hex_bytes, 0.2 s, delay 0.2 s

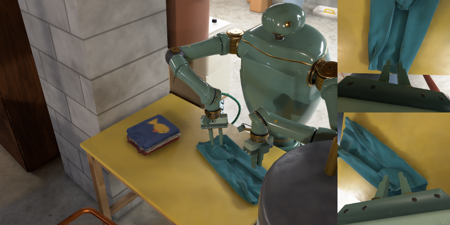R 174 1002 1194, 13 96 -26, -97 18 17, 27. L 317 1004 1053, 1 99 -12, 87 5 49, 18. Base. Camera 1098, -2 58 82, 100 3 0

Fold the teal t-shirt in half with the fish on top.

83582881E86B82866CC2088886B7B781C7CD7FED61800800800
